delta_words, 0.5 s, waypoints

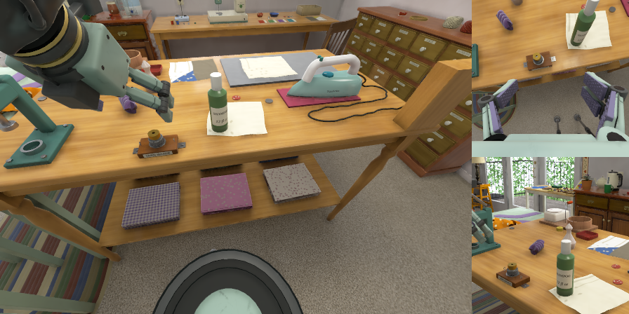R -177 177 278, -4 83 55, 100 6 -2, 109. Base. Camera 415, 0 74 67, 100 0 0

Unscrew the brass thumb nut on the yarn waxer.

R left 63 down 63 away 120 tipnear 29 ccw 5 tipright 4 close 60
